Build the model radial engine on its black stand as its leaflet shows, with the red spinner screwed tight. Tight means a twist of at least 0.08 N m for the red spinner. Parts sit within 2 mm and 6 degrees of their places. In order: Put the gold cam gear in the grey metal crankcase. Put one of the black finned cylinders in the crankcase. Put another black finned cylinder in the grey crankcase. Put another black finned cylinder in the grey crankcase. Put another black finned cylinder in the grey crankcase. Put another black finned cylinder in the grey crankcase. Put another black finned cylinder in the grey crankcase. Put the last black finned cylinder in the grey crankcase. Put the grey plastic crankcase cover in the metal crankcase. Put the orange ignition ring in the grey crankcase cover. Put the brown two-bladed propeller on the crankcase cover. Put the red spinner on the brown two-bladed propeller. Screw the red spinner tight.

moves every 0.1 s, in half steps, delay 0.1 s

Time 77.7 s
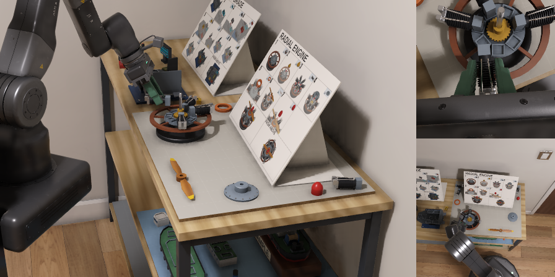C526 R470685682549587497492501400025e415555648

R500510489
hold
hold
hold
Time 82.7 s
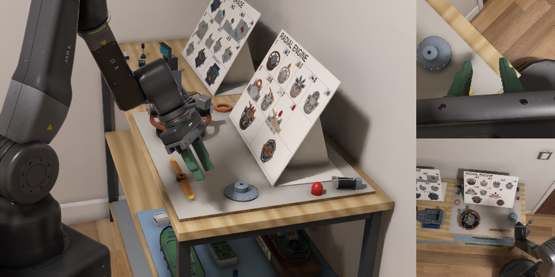C526 R504680567545587481458501409038e444549551

B487446473
B489453476
R497498501 B491462480
B494473486
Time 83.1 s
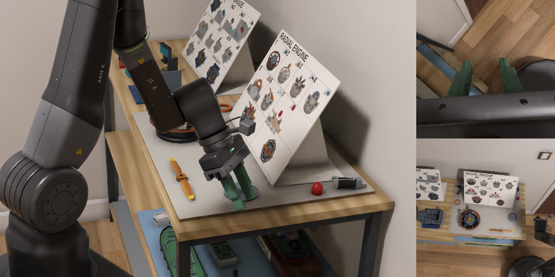C526 R525680535543587477450502413038e466549524

B497485493
hold
hold
hold
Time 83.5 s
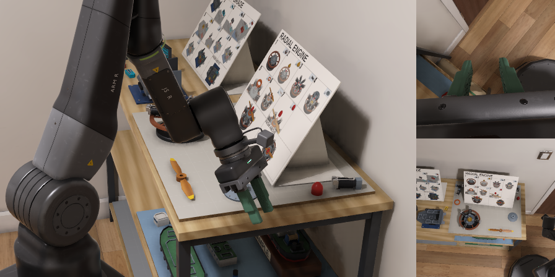C526 R529680529543587476449502414038e468549520

hold
hold
hold
hold
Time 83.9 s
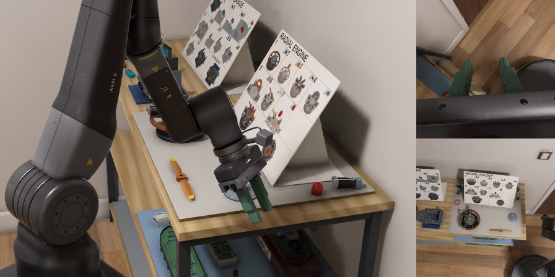C526 R529680529543587476449502414038e468549520

R514502515502496501495
R532504535504492499500
R553506555506488500500
R567508573510482501500
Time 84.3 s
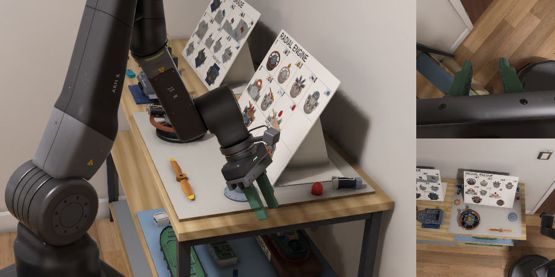C526 R536681536544588481453504412033e472551523

R579510588513478500500
R585510594513478500500
R587510595513478500500
R586508597512476502500
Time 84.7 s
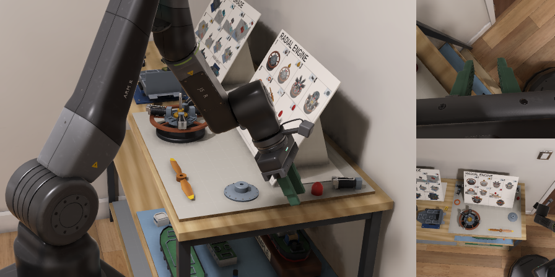C526 R552683554544589494466510406033e479556529

R584508596512476502500
R585510594512476502500
R585510594512476502500
R583508594512478502500
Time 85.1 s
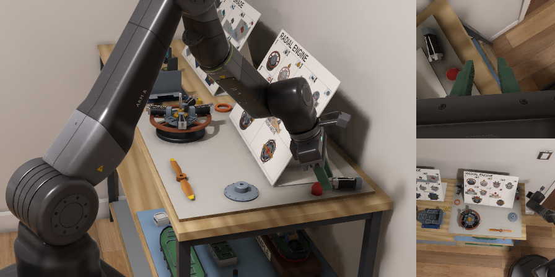C526 R572686576542590510484518403033e489566537

R572508583511480504500
R560510568509482503500
R541510546506486502500
R521510529
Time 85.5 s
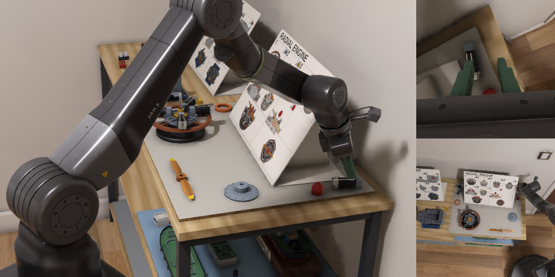C526 R587689593537590522497525403033e499579544

R506506513503498499500
hold
R499496497
hold
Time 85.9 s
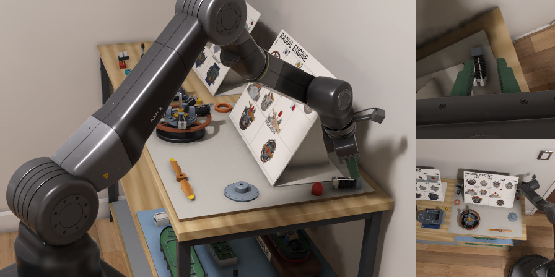C526 R589690595536590524499526403033e502582546

R497500501
R494506511500498500500
R491516520
R491526524500498500500
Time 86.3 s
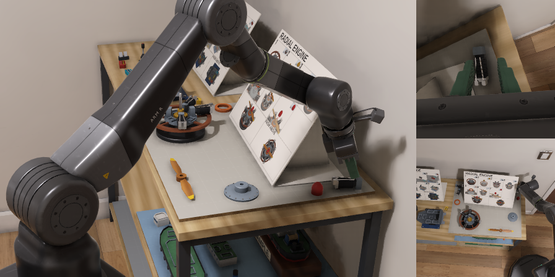C526 R588691597536590524500526403033e502583547

R496534524
R502536518
R505536510
R504528506
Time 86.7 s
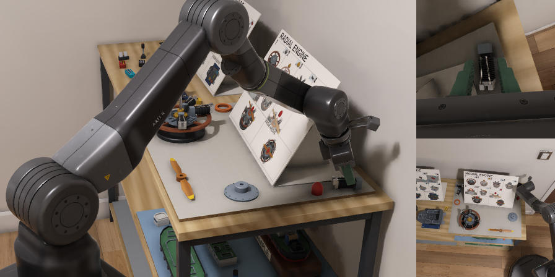C526 R588699602536590524500526403033e503588551

R501520504
R499508504
hold
hold
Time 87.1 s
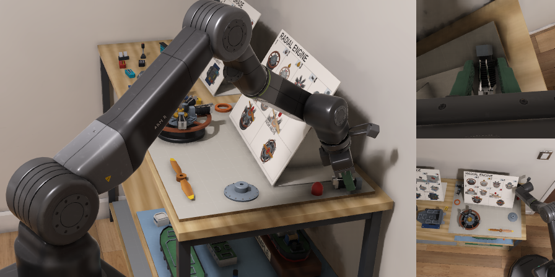C526 R589703603536590524500526403033e505592553

R499498497500500500484
hold
hold
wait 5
R496480494500500500504
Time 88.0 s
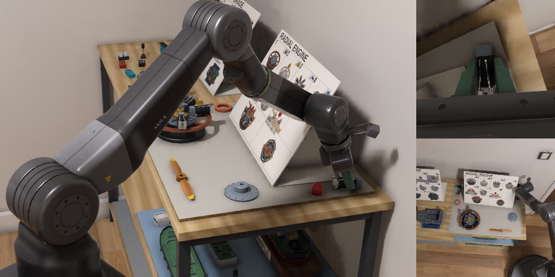C526 R589703603536590524500526403024e505592553

R490460486
R470446472501498503500
R447444460500498506500
R420452450500498511500
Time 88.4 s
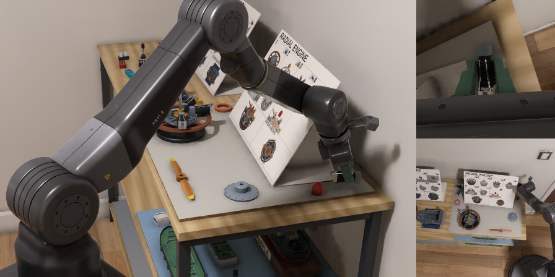C526 R584694598535590525501526404024e499581547

R399466449500496513500
R386472463498492512500
R379474487499488510500
R383476519500484506500
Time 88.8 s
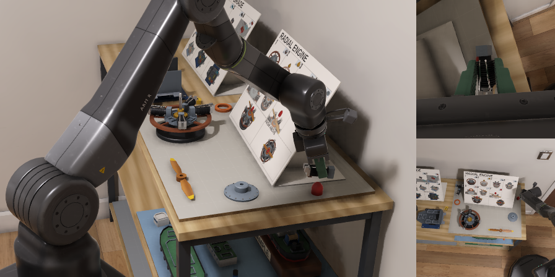C526 R565687590527593526502526404024e490569541

R391480550499482504500
R400486572500480500500
R408488584501478498500
R411488587501476496500
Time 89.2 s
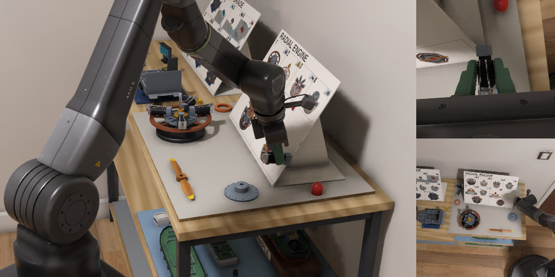C526 R542683599522593528514526404024e477562543

R411488587501478496500
R411488587501478496500
R414488586503478499500
R414488586503478499500
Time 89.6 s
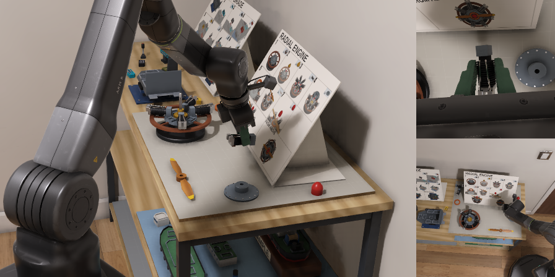C526 R520681621519593533533525409024e464563551

R414488586503478497500
R414486586503478497500
R414488586503478497500
R414488586503476497500
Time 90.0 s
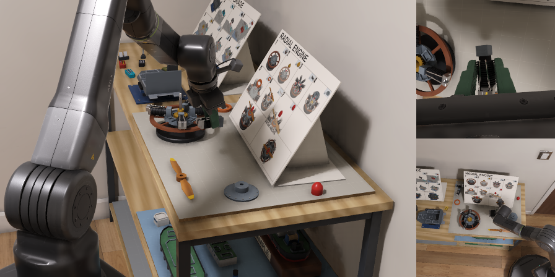C526 R503678639516592536546526415024e457565556

R414488586503478497500
R418492581503480499500
R425502573503482499500
R441524557503486499500
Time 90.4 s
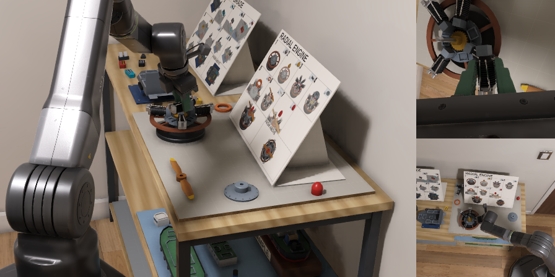C526 R484677658511591540560525424024e449570564

R459546538503490499500
R477546522
R490534509
R496514501
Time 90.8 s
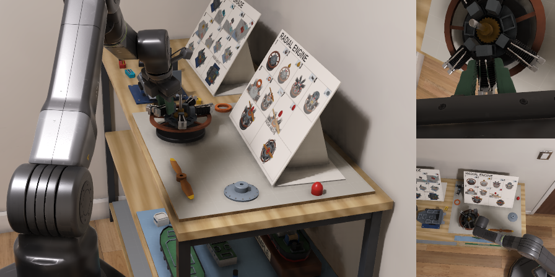C526 R474686668509591541566526430024e445579573

R499504497
hold
hold
R502502494499500502500
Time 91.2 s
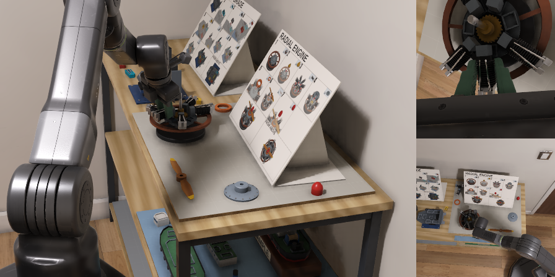C526 R473687669509590542566526430024e445579573

R501510490499498504500
R501512492
R501510496
R501506496
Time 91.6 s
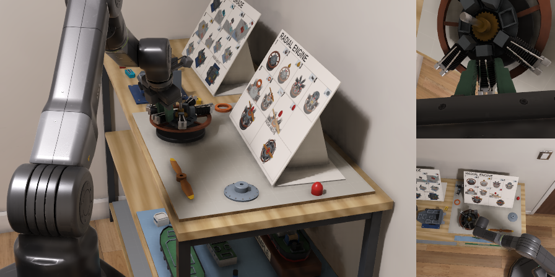C526 R474690668507591541567526430024e446580574

hold
hold
R499500497498500499510
R499500497498500499509
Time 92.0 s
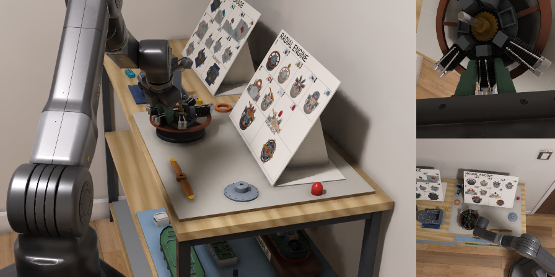C526 R474690668508591541567526430024e445580574

hold
hold
hold
hold
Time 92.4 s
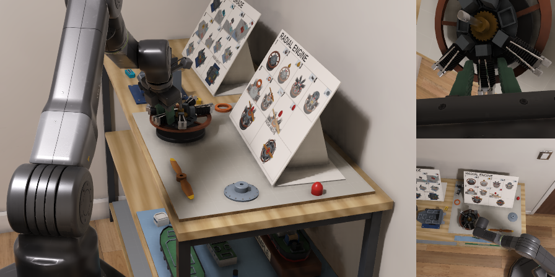C526 R474691667508591541567526430033e445580574

R501494496
R502480494
R504462495
R504440495
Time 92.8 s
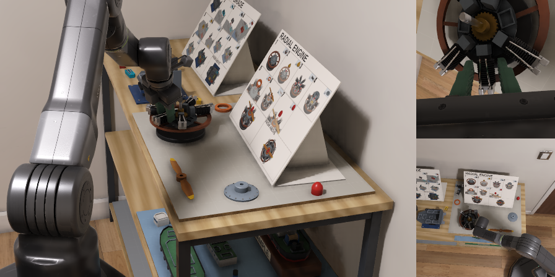C526 R474688667507591541567526430033e445579573

R501424496
R498418499
R496424501
R498444499
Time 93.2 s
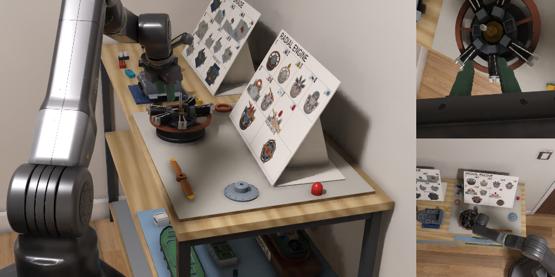C526 R474672667508591541567526430033e445573567

R498464499
R499482497
hold
hold
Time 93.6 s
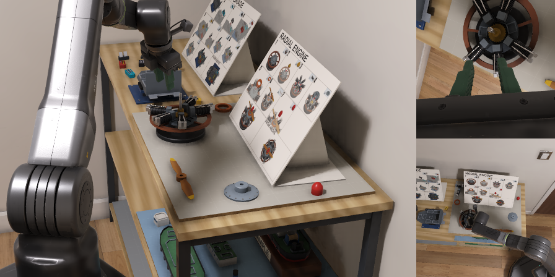C526 R474665667507591541567526430033e444570565

R501498498
hold
B501503499
B502508497
B503514495
B505519493
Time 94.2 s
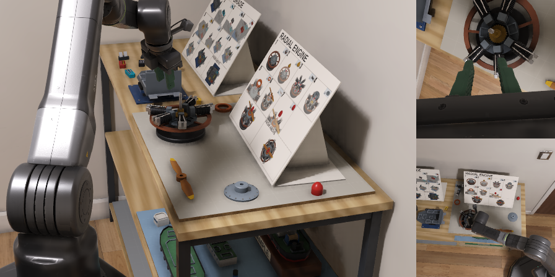C526 R474665668508591541566526430033e444570566

B506525490
B508530488
B509535487
B510539485
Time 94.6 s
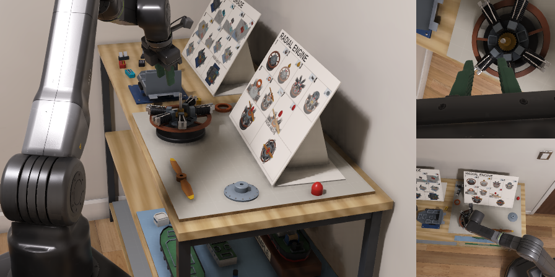C526 R474665678509591540564526428033e440570578

B512544483
B513548481
B514552480
B515556478
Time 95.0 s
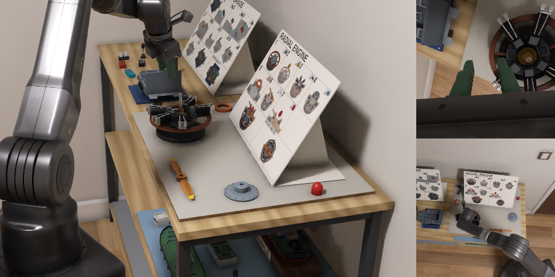C526 R474665693511591540560526424033e435570596

B516559477
B516562476
B517564475
B518566474
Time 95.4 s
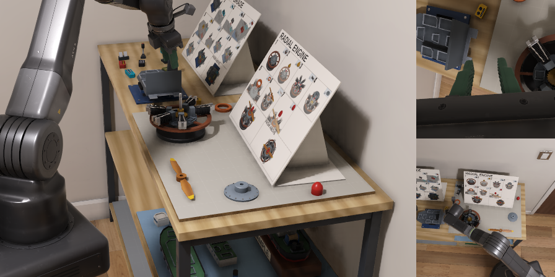C526 R476665711514591539555526421033e431570614

B519568474
B519569474
B519570473
B519570473
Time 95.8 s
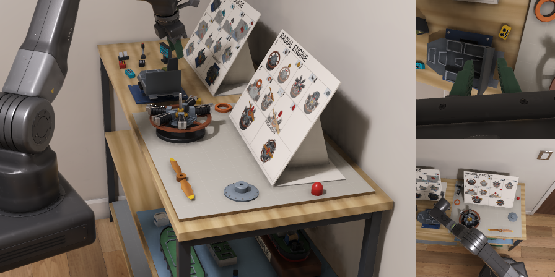C526 R480665736517591537548526416033e426570647

B519570473
B518569473
B518567474
B518566474
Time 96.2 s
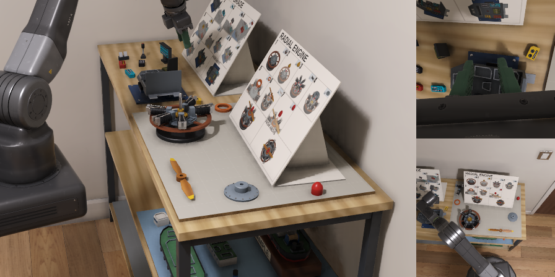C526 R486665759520591536540526412033e425570674

B518564475
B517562476
B516559477
B515556478
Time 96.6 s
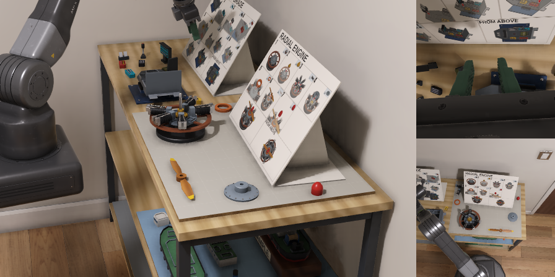C526 R493665779523591534534526409033e426570699

B514553480
B512549482
B511544483
B510539484
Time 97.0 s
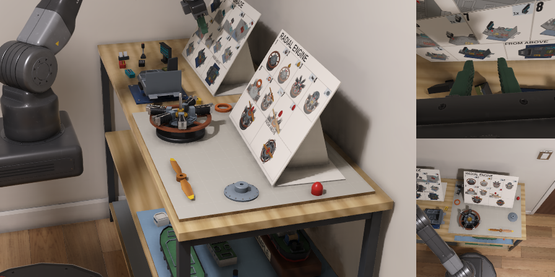C526 R500665795525591533528526407033e428570718

B509535486
B508530489
B507525491
B505519492
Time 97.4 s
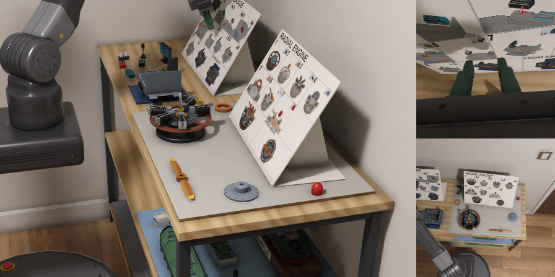C526 R504665804526591532525526407033e429570728

B503514494
B502508497
hold
hold
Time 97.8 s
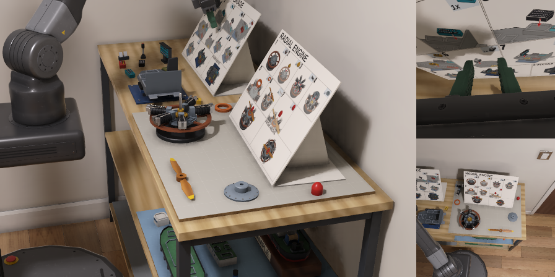C526 R507665809527591531523526406033e430570734

hold
hold
R499496497
R501484485
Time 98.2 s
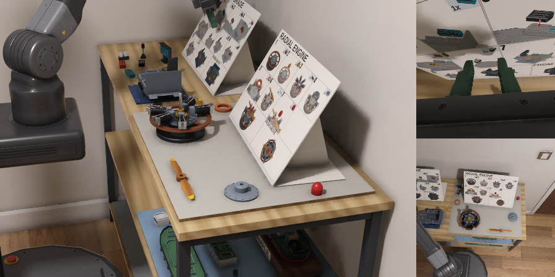C526 R507665808527591531523526406033e430570734

R504474472499502497505
R508478441498504493500
R514492414497506490500
R517502393493510489500
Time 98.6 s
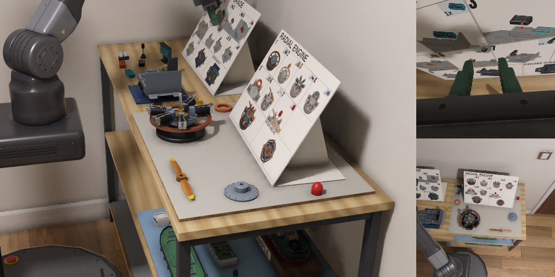C526 R508662802529591530522524406038e429566729

R518514383492510487500
R522520380493510485500
R524522379493510485500
R527526382493510485500
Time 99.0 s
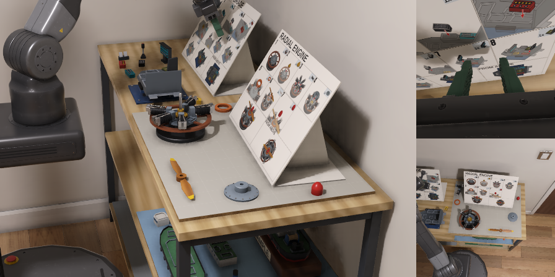C526 R513664777540588524517518403038e428559719

R531528384491512484500
R535530389491512484500
R539532397491510484500
R539532410492508487500
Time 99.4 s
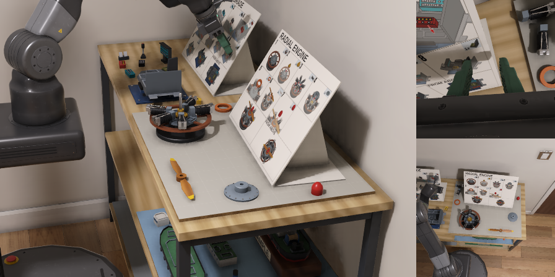C526 R520671752552584514511510401038e432558712

R538532422492508487500
R538532429492506487500
R535542438493506489500
R529550449494504492500
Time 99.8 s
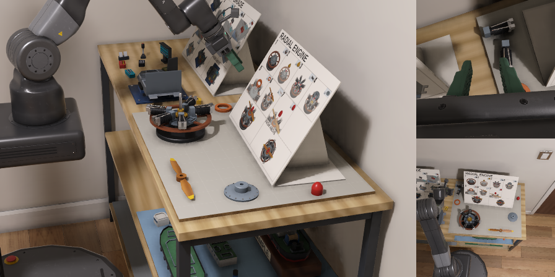C526 R530680732561579505505502400038e446563703

R518546468498502493500
R507534486
R501518498
hold
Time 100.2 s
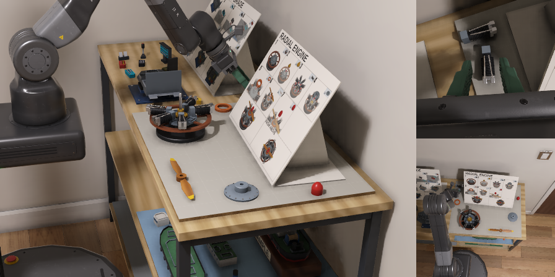C526 R533690726564577502503500400038e454568700

R498498499
hold
R498500499
R504514499
